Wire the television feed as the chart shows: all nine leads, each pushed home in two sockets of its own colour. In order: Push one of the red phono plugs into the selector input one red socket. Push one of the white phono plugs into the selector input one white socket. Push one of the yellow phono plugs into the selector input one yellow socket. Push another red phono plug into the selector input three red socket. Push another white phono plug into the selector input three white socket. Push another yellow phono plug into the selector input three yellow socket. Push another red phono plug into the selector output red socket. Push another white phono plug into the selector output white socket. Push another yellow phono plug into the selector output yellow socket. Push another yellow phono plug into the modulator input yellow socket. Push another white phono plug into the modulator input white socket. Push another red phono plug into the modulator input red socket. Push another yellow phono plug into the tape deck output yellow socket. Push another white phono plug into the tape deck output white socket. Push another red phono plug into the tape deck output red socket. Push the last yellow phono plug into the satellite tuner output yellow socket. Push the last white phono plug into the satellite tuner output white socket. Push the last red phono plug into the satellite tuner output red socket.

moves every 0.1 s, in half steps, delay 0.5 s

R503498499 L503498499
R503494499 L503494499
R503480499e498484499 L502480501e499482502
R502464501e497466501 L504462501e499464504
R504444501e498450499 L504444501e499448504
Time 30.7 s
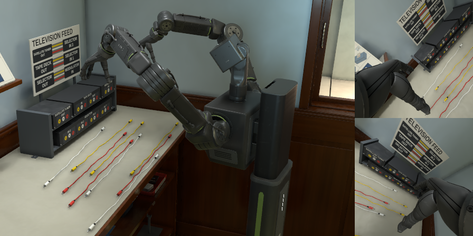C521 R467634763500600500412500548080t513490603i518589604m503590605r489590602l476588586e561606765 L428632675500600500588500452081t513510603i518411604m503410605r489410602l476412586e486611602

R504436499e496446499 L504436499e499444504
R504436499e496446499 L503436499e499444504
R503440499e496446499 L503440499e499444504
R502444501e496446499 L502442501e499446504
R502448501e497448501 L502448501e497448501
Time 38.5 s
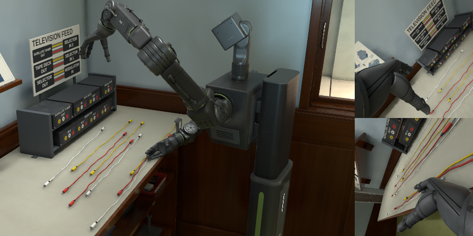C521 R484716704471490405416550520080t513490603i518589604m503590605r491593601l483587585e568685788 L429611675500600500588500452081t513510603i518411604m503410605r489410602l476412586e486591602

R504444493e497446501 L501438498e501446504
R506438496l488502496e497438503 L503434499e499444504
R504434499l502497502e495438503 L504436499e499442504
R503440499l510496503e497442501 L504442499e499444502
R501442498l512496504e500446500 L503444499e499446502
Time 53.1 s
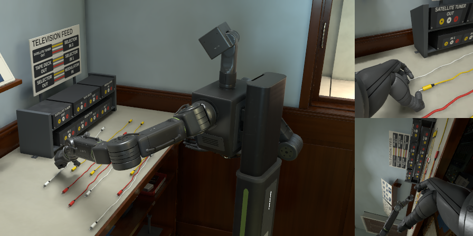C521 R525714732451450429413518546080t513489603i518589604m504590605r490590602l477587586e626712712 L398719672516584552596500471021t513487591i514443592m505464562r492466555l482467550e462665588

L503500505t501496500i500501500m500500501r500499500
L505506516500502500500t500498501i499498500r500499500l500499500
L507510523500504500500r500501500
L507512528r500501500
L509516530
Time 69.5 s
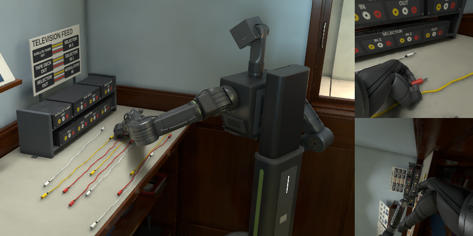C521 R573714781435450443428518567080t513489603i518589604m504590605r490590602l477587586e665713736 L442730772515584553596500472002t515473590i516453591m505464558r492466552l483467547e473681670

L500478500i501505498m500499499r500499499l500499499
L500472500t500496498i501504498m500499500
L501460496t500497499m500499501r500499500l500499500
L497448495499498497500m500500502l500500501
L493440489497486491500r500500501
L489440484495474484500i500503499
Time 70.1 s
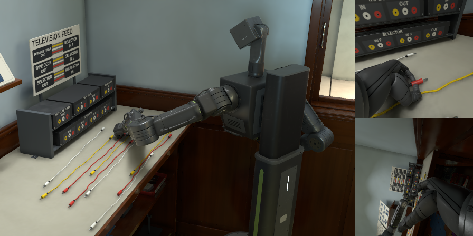C521 R573714781435450443428518567080t513489603i518589604m504590605r490590602l477587586e665713736 L442730772515584552596500472001t515472590i515453592m505464555r492466550l482467545e473681669

L484444478494466479500
L481452475494462475500
L476458471496460475500
L473464468496460473500
L472470465498460474500t500496498i501504497
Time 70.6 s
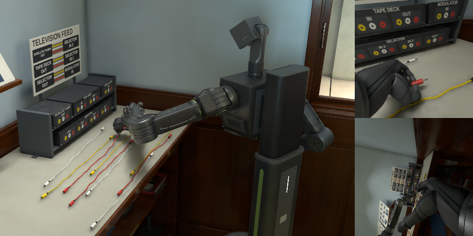C521 R573714781435450443428518567080t513489603i518589604m504590605r490590602l477587586e665713736 L442722772516584552596498474002t515473591i516454592m505463556r492465550l482466545e472678668

L470476463498460474500i501504498
L469480460501460473500
L468484457503458473500m500500501r500500501
L468486457505458474500t501497499l500500501
L468488457505458474500
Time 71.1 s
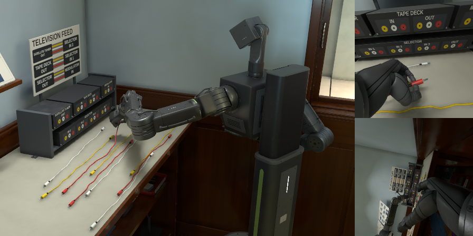C521 R573714781435450443428518567080t513489603i518589604m504590605r490590602l477587586e665713736 L437712766516583554598481500002t515473591i515453592m505463556r492466550l482466545e471674669

L467490459506460475500
L465492459508460475500
L465494459510460476500
L465494459510460478500
L465496459511460479500e501486490
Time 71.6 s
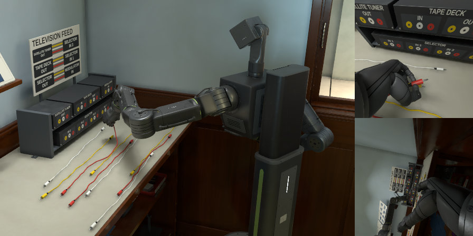C521 R573714781435450443428518567080t513489603i518589604m504590605r490590602l477587586e665713736 L430708759515579559589463527002t514472590i516453592m505463557r492466551l482466545e471672668

L465496461513458479500
L463498460515458480500
L462500464515458480500
L460502468517460480500
L459506471518460483500
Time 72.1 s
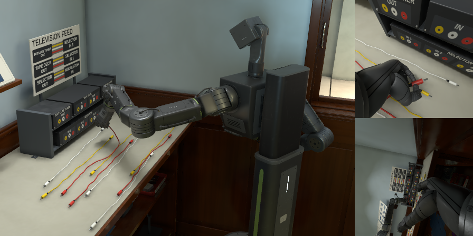C521 R573714781435450443428518567080t513489603i518589604m504590605r490590602l477587586e665713736 L422707750511573567569446548002t515473591i516454592m505463557r492466551l482466546e471671666

L458510481520458484500t500495498m500500499r500500499l501500499
L457516490520458484500
L458522500522458486500i500505498m500500498r500499498
L459530507521460488500t501495498i501505497l500499499
L463540511518470491500
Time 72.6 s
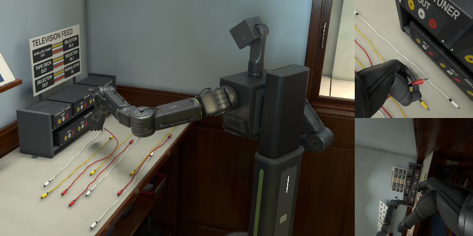C521 R573714781435450443428518567080t513489603i518589604m504590605r490590602l477587586e665713736 L414707743500565576544432558002t515473591i516454592m505463557r492466551l482466546e472669665

L466546512510480495500m500500499
L476542509
L485534506
L495520503
Lt501496498i500503498
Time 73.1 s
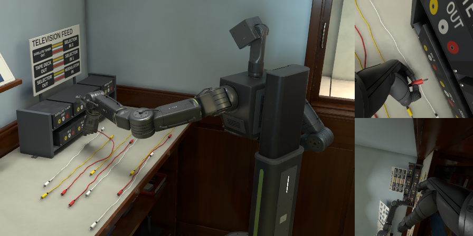C521 R573714781435450443428518567080t513489603i518589604m504590605r490590602l477587586e665713736 L404710741484554583518419556002t514472591i515454592m505463555r492465549l482466545e471672668

Li500503499m500500501l500501500
L502498501m500500502r500500501l500501501
L502498501502500501500t500497499
hold
hold
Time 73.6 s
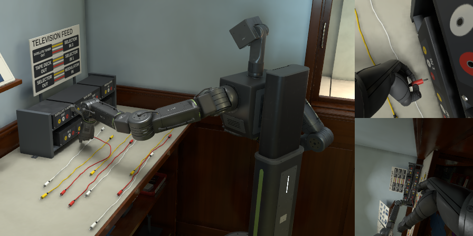C521 R573714781435450443428518567080t513489603i518589604m504590605r490590602l477587586e665713736 L398718743478550583511416554002t515472591i516454592m505463555r492465549l482465545e470676673

hold
L496496501
L491494503
L488494504
L491496503
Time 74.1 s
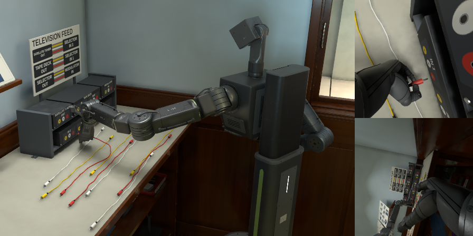C521 R573714781435450443428518567080t513489603i518589604m504590605r490590602l477587586e665713736 L398719743478550584512416553002t515472591i516453592m505463556r492465550l482466545e470676673

L491496503
L493498502
L493498502
L495498503
L497496501
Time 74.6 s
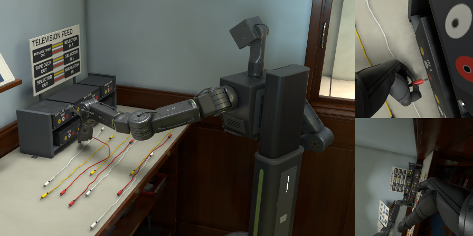C521 R573714781435450443428518567080t513489603i518589604m504590605r490590602l477587586e665713736 L396719744478550584512416553002t515473591i516453592m505463556r492465550l482466545e470677674

hold
hold
hold
Lt501495498i501505497m500500501r500501501l500500501
L500496500501500498500t502491496i502508495
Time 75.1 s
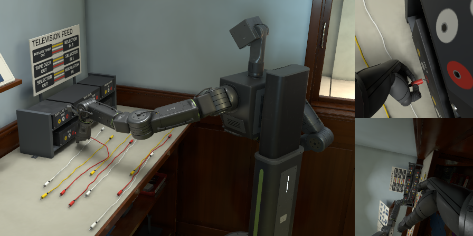C521 R573714781435450443428518567080t513489603i518589604m504590605r490590602l477587586e665713736 L395719744478550584512416553002t514472591i516453592m505463556r492465550l482466545e469677677

L497496501t502487493i502513491m500500499r500500499l500500499
L495496503t503484491i503515489m500500498
L492496504r500500498
L492498504m500500498r499499498l501499498
L492500504i503515490m500500498
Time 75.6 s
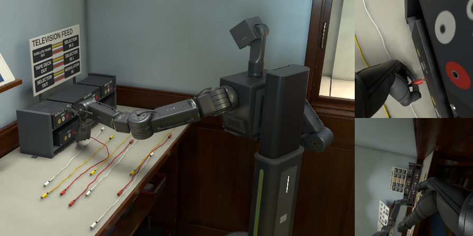C521 R573714781435450443428518567080t513489603i518589604m504590605r490590602l477587586e665713736 L394718744478550584512416553002t514472591i516453592m505463557r492465550l482466546e469677677

L492500504
hold
hold
hold
L499498502t504482490i504517488m500499499r500500499l500500499
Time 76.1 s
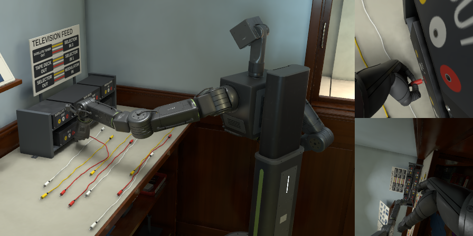C521 R573714781435450443428518567080t513489603i518589604m504590605r490590602l477587586e665713736 L393718744478550584511416553000t514471590i516454591m506463555r492465548l482466544e469677679

L500498500t503485492i503515491
Lt501495498i501505498m500499500l500499500
L502498501t500501500i500499500m500501501r500500501l500500501
Lt500502500r500500501
Lt500502500i500498500
Lt501502500i500498500
Lt500506501i499493499m500500501r500500501
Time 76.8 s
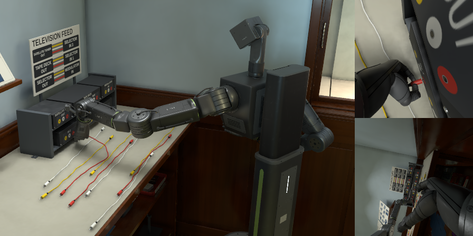C521 R573714781435450443428518567080t513489603i518589604m504590605r490590602l477587586e665713736 L393718745478550584511416553001t514471590i516454592m506462553r491464547l482465543e469677680

Lt500505500i499493499m500500504r500500503l500500501
Lt500503500m500500505l501502503
Lt501499500m500501506r500500503l500501503
L503498499499500502500m500500505r500500503l501502503
L509498497500498506500i500500501r500500502l501501502
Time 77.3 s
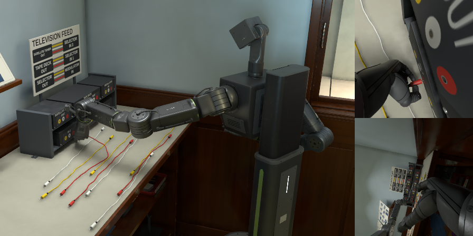C521 R573714781435450443428518567080t513489603i518589604m504590605r490590602l477587586e665713736 L393718745478550584511416553005t514474590i516451592m506463554r491464548l482465544e469677680

L518498496502494511500r500500502l501501502
L523498493504494514500
L525498494506494515500l500500501
L520498496r500501501l500500501
hold
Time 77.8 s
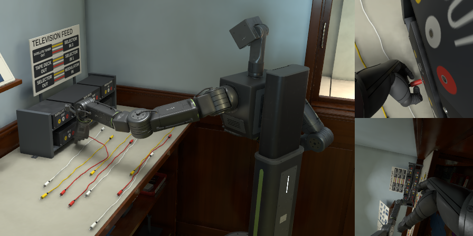C521 R573714781435450443428518567080t513489603i518589604m504590605r490590602l477587586e665713736 L393718745478550584511416553010t514477591i515444591m506464561r491465552l482467547e469677680

hold
Lr500501501
hold
Lt500495500i500505500m500500501
hold
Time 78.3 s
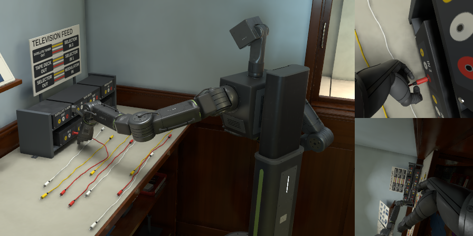C521 R573714781435450443428518567080t513489603i518589604m504590605r490590602l477587586e665713736 L396718744471545584516416551010t515477591i515444592m506463562r491465554l482468549e471677671

Li501506500
Li501506500
Li501506500
Lt500499500i501506500
Lt500497500i501505499
Lt500496499i500501499
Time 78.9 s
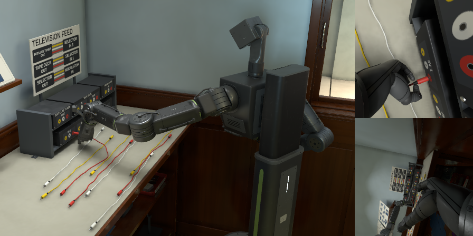C521 R573714781435450443428518567080t513489603i518589604m504590605r490590602l477587586e665713736 L396718744471545584516416551004t515473591i515448592m506464562r492466555l482468549e471677671

Lt501492496i501508495m500500499r500500499l500499500
Lt502484490i503515489m500500497r500500497l500499498
Lt503479485i505521483l501500498
Lt503480486i505520484m500500497l501500498
L499496502t503481488i505519486m500500497r500500498l501500498
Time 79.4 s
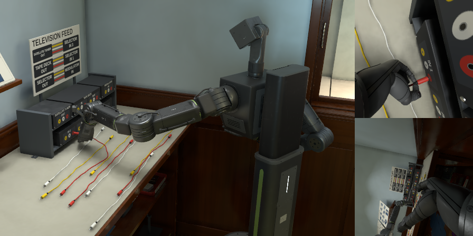C521 R573714781435450443428518567080t513489603i518589604m504590605r490590602l477587586e665713736 L397718744471545584516416551000t514471591i516455593m506463563r492466555l482468549e471677671

L493496502t502485491i504515489r500500498
L489496502t502489494i503512492m500500497r500500498l500500498
L486498504t502487492i503514490r500500498l500500498
L484498505t503485490i504516488m500500497r500500498
L482498504t503483489i504518486r500500498l500499498
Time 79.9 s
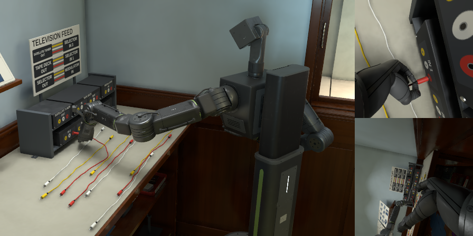C521 R573714781435450443428518567080t513489603i518589604m504590605r490590602l477587586e665713736 L397718744471545584516416551000t515469591i516456592m506463559r492466553l483467547e471677671

L482498504t503481488i505519485m500500498r500499498
L484496503t503479486i505521483m500499498
L484496503t504479486l500499499
L484496503r500499499
L489496502
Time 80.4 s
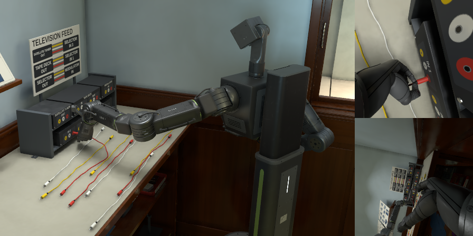C521 R574714780435450443428518567080t513489603i518589604m504590605r490590602l477587586e665713736 L395718744471545584516416551000t514469590i516456592m506463555r492466550l482467545e471677672

L497498501
L499498502t504482487i505519484
L501498503t502491495i502508493m500501504r500500501l500500502
L499498502t501503499i500494498m500502507r500501504l501502506
Lt500508501i499489499m500500506r500502506
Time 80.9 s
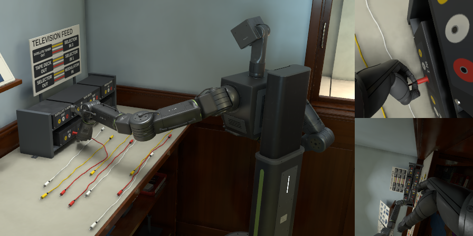C521 R574714780435450443428518567080t513489603i518589604m504590605r490590602l477587586e665713735 L395718744471546584516416551000t514469591i516455592m506462553r492465548l482465543e470677674

Lt500510502i498488500m500500503r500501507l500501503
Lt500508501i499492501m499500504l500500502
Lt500502499i499498500r500500502
Li500501500
Ll500500501
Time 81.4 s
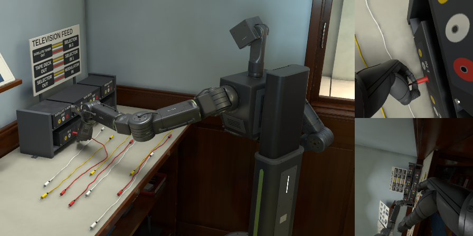C521 R573714781435450443428518567080t513489603i518589604m504590605r490590602l477587586e665713736 L395718744471545584516416551000t514470590i516453591m506464558r492466550l482467546e471677673

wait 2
L507488485
L511476472499500502500
L522458459495506503500
L531446453491512503500
L536442462483524507500
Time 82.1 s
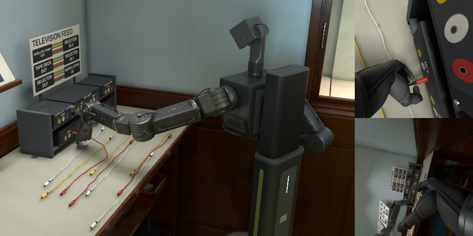C521 R573714781435450443428518567080t513489603i518589604m504590605r490590602l477587586e665713736 L395718744471545584516416551010t514477590i514444592m505464562r492467555l482467550e471677673

L538448475478532509500
L537456496475538513500
L535462514474540514500
L531470532474542514500
L527480545475542517500
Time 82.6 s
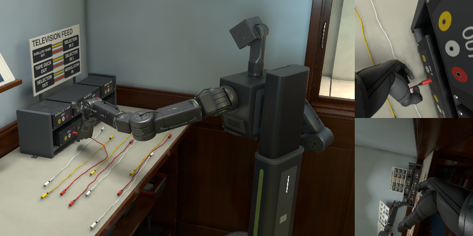C521 R573714781435450443428518567080t513489603i518589604m504590605r490590602l477587586e665713736 L398712738473548584520418553010t514477590i514444592m505464562r492467555l482467550e472674666

L522488554477542520500
L516492558478540520500e484504541
L514496560478540522500
L512498559480540523500
L510500558481540525500
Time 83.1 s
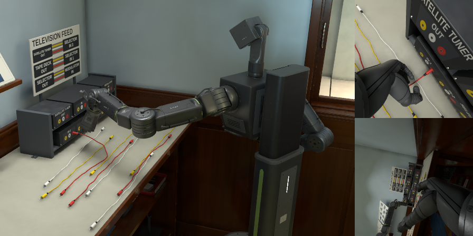C521 R573714781435450443428518567080t513489603i518589604m504590605r490590602l477587586e665713736 L405704738490560579542430558010t514477590i514444592m505464562r492467555l482467550e472669663

L509502560483540526500
L509502560485540527500
L509504560487540527500
L510506558489542528500
L508510558489542528500
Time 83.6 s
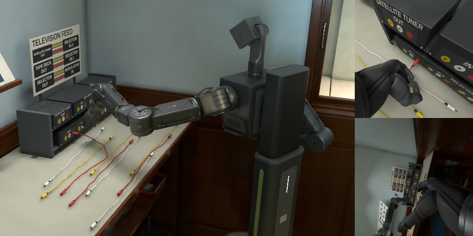C521 R573714781435450443428518567080t513489603i518589604m504590605r490590602l477587586e665713736 L409704750502572570568448552010t514477590i514444592m505464562r492467555l482467550e470671671

L509514556490540528500
L509518556492540529500
L510522552496540530500
L509528547498540531500
L507536541498540531500
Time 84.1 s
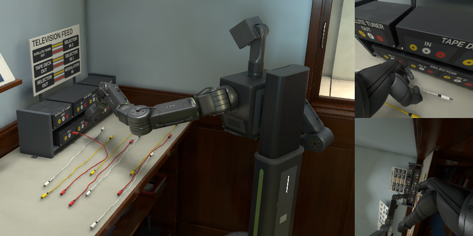C521 R573714781435450443428518567080t513489603i518589604m504590605r490590602l477587586e665713736 L410706762507579561588467533010t514477590i514444592m505464562r492467555l482467550e468673678

L507544536501538530500
L506546525501528522500
L505542516502516513500
L504530506
hold
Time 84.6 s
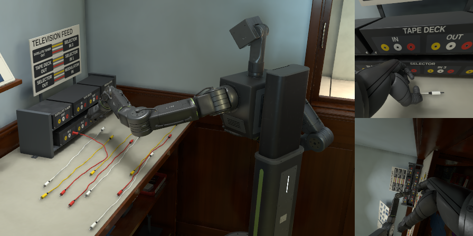C521 R573714781435450443428518567080t513489603i518589604m504590605r490590602l477587586e665713735 L411711773506583555599488507010t514477590i514444592m505464562r492467555l482467550e468676683

hold
hold
hold
L505506516
L508516532e498506531
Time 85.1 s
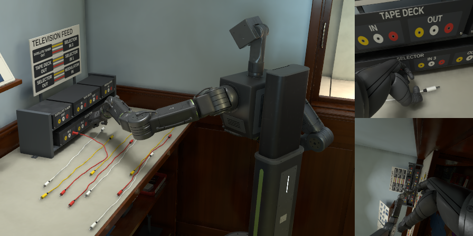C521 R573714781435450443428518567080t513489603i518589604m504590605r490590602l477587586e665713735 L412719777505584554600500491010t514477590i514444592m505464562r492467555l482467550e469681684

L512528546
L513534549
L511538537
L508540522
L506536508
L503528503
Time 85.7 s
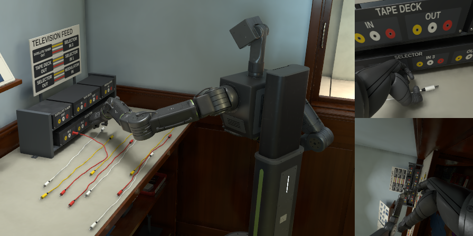C521 R573714781435450443428518567080t513489603i518589604m504590605r490590602l477587586e665713735 L413721779505584554600500491010t514477590i514444592m505464562r492467555l482467550e469682686

L502516501
hold
hold
hold
Lt500498501i500503501
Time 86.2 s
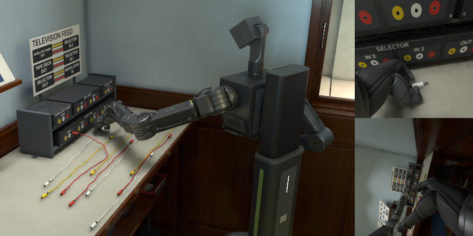C521 R573714781435450443428518567080t513489603i518589604m504590605r490590602l477587586e665713735 L414729786505584554600500491010t514477590i514444592m505464562r492467555l482467550e470685693

Lt500496500i500505500
hold
Li501505500
Lt500498500i501505500
hold
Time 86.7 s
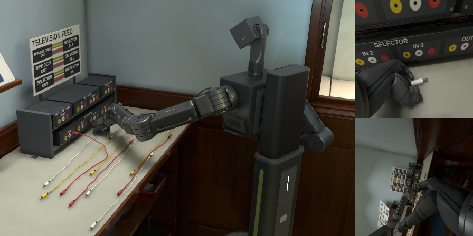C521 R573714781435450443428518567080t513489603i518589604m504590605r490590602l477587586e665713736 L414730786504584554600500491010t515477590i515444591m505464562r492467555l482467550e471686693

Lt499498500i500505500
Lt500501500i500501499
Lt500498499i500504498m500499498r500499499l500500499
Lt500496499i501505498m501500497r500500497l500500498
Lt500496499
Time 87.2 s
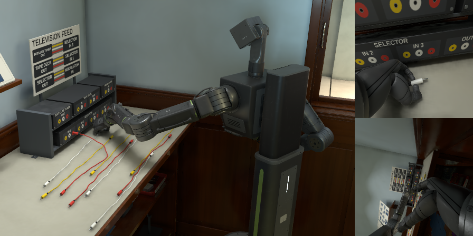C521 R573714781435450443428518567080t513489603i518589604m504590605r490590602l477587586e665713736 L414730786504584554600500491003t515473590i516451592m505464562r492467555l482467550e471686693

Lm500500497l501500498
Lm500500497r500500498l501499498
hold
Lt500496499m500500497r500500498l500500498
hold
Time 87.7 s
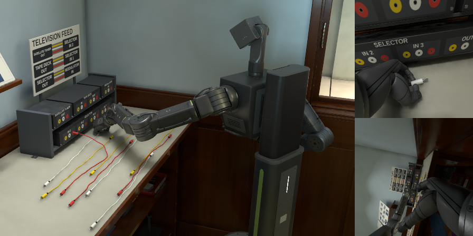C521 R573714781435450443428518567080t513489603i518589604m504590605r490590602l477587586e665713736 L414730786504584554600500491002t515473590i516453591m505464560r492466553l482467548e471686693

Lr500499498l500500498
L502498501
L502490501m500499499l500499499
L502482501
L502476501r499499499
L509468497t500497499i500503499m500500501r499499500
L520460490r499500501l500500501
L529450482499494496500m500500502
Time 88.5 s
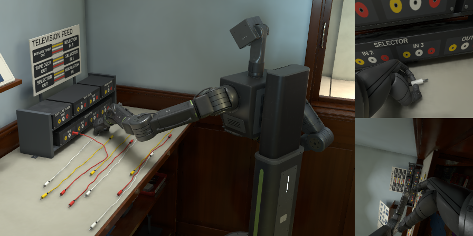C521 R573714781435450443428518567080t513489603i518589604m504590605r490590602l477587586e665713736 L414730786505584554600500491001t515472590i516453592m505464555r492466549l482466544e471686693

L535444472498482487500
L535444465499472478500
L529446457499466472500
L521452450499462470500t500496499i501504498e494472475
L514458446499462470500i501505498e494470475
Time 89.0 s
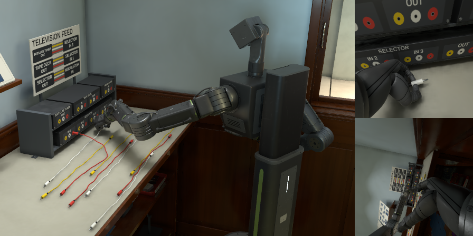C521 R573714781435450443428518567080t513489603i518589604m504590605r490590602l477587586e665713735 L416725785504584554600500492002t515473590i515453592m505463555r491465549l482466545e470685692

L507464441501462471500t500495498m500500499
L502468437504462470500r500499499l500500499
L496472435506462470500i501505497m500500498e499470466
L493478432506460470500t501495498e500464462
L489482433508460471500r500500499e500460462
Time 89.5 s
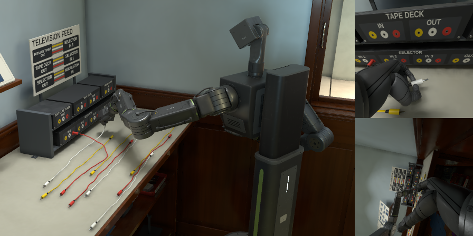C521 R573714781435450443428518567080t513489603i518589604m504590605r490590602l477587586e665713735 L421714777506583555598485512002t515472591i516453592m505463556r491465550l482466545e469680686

L485486432510462472500e503466461
L483488431511462474500
L481490430513462475500
L481492432515460475500t500497499i500503499m500500501r500500501
L481494432515462475500m500500502l501500501
